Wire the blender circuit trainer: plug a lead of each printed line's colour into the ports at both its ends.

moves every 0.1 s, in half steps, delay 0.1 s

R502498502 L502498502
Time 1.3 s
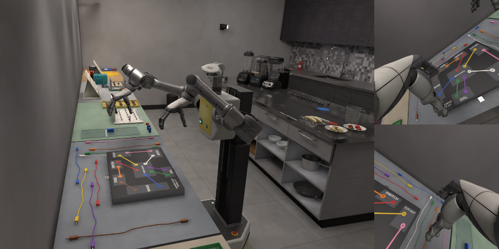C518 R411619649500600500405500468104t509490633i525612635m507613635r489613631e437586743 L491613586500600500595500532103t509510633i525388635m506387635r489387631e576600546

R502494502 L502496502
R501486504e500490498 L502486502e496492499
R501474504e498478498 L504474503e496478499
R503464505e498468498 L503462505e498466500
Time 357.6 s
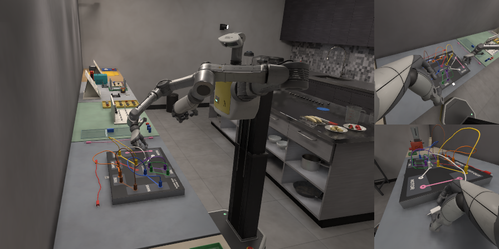C518 R444687671560578483472501404019t516526622i518575623m507547580r489544571e469599756 L507588542524573564595469500014t516471622i518428624m507453580r489457571e607536515

R504500503
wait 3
R502502500t501503500i500497500
R502504500t501505500i500496500
R502506500i500496500
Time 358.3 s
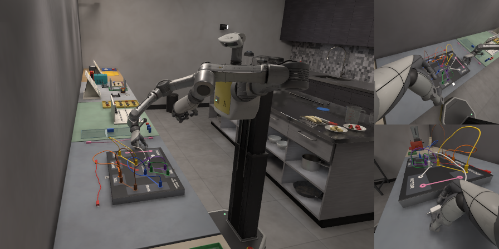C518 R444688672559579483472500404018t516526622i518575623m507547580r489544571e469600756 L507588542524573564595469500014t516471622i518428624m507453580r489457571e607536515

Rt501504500i501496500
R502504502t500504501i500496501
Ri500496501
Rt500504501i500496501
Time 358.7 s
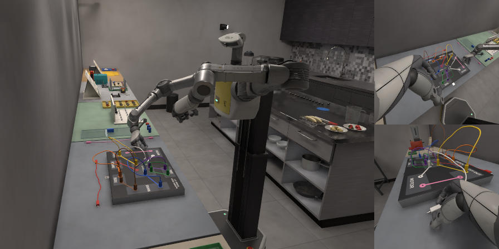C518 R444688671559579483472500404010t517532622i518569623m507547580r489544571e469600756 L507588542524573564595469500014t516471622i518428624m507453580r489457571e607536515

Rt501504500i501495500
Rt501505500i501495500
Rt501506498i501493497
Rt502519493i503481490m500500497r500500497
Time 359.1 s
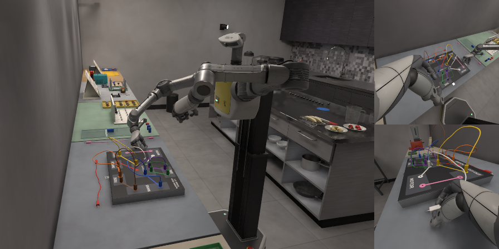C518 R444688671559579483472500404005t517535622i519565624m507547580r489544571e469600756 L507588542524573564595469500014t516471622i518428624m507453580r489457571e607536515

Rt504530486i506472481
Rt504532484i507471480m500500496r500500497
Rt504531484m500500497r500500497
Rt504531484m500500497r500500497
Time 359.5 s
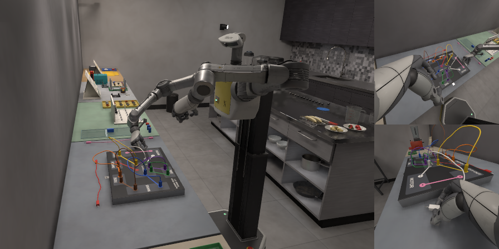C518 R444688672559579483472501404000t518539621i519562622m507547577r489543568e469600756 L507588542524573564595469500014t516471622i518428624m507453580r489457571e607536515

Rt504531484m500500497r500500497
Rt504531484m500500497r500501497
Rt504531484i507471480m500500497r500501497
Rt504531484m500500497r500501497
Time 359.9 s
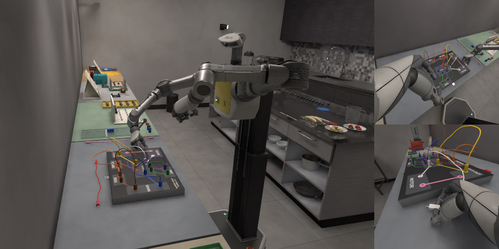C518 R444688671559579483472501404000t518540621i519563622m507547573r489544564e469600756 L507588542524573564595469500014t516471622i518428624m507453580r489457571e607536515

Rt504531484m500500497r500501497
R502494500t504531484m500500497
R505472495t504531483i507470479m500501498r500501499
R508444487501494508500t503528486i506472482m500501498r500502499
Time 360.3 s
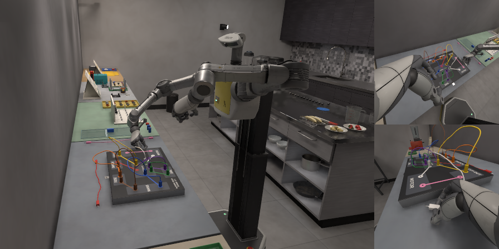C518 R444687671559579483472501404000t518540621i519563623m507547569r489545561e469600756 L507588542524573564595469500014t516471622i518428624m507453580r489457571e607536515

R513416482504480523500t502523489i505477486m500501498r500501499e482428509
R516402477503468537500t502518492i504481490m500501498r500501498e479406506
R519402475504460545500t502519492r500501499
R519410475501456549500t502523490i505477487
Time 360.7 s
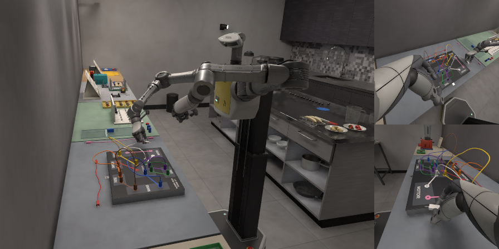C518 R446671667545589493488499401000t518540622i519563623m507549566r489547559e466586759 L507588542524573564595469500014t516471622i518428624m507453580r489457571e607536515

R519418475497456550500t503526487i506475484m500500501r500500501
R521430475491456549500t502522490i505478487
R523444472487456548500t502517493i504483491m499500500r500500499
R526462470483456548500t502517492i504482490r500500499e501480504
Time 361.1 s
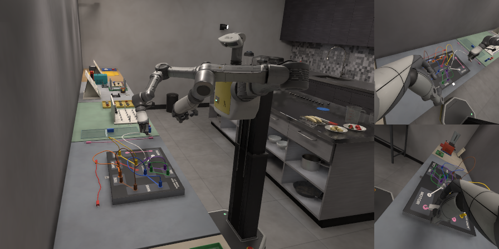C518 R449655662510600499521497402000t518540622i519563623m507549567r489547560e465571760 L507588542524573564595469500014t516471622i518428624m507453580r489457571e607536515

R529484465480456545500t502521490i504479488r500499500e500498500
R527498462476458544500t502524488i505476485m501500501r500500501e500518498
R527506462472458542500t503528486i506473483r500500501e502532500
R527510462469458539500t504530484i506471480e504538503
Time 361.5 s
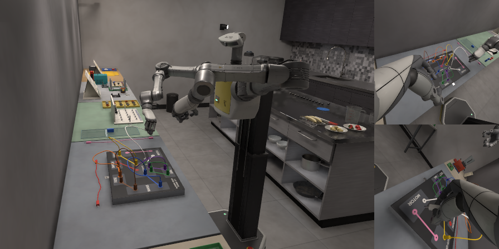C518 R453652653479596482552496415000t518540622i520563623m507549567r489547559e466569761 L507588542524573564595469500014t516471622i518428624m507453580r489457571e607536515

R525510462465458536500t504532482i507470478e502538498
R523510462464462532500t504532482i507470478e501532496
R521510463466466528500t504531482
R518512469469470523500t504531483
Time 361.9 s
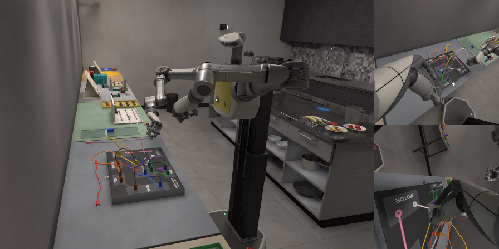C518 R457653643466581452576493435000t518540622i519563623m507549568r489547560e466576761 L507588542524573564595469500014t516471622i518428624m507453580r489457571e607536515

R515518474472474517500t503528485i506472481
R514528478477478514500t502523489i505477486m500500498r500501499
R511542486480480511500t502518492i504481490r500501498
R507550493484486507500t501515494i503484492r500500499
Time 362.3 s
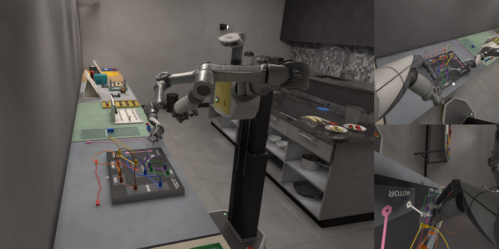C518 R460658636467566432587493451000t518540622i519562623m507549567r489548559e468587760 L507588542524573564595469500014t516471622i518428624m507453580r489457571e607536515

R505546497t502519492i504481489m500500501
R502536498498498502500t501516493i503484491r500500501
R502524500t501515494i502484492r500500501e502518490
R502514500t501515494
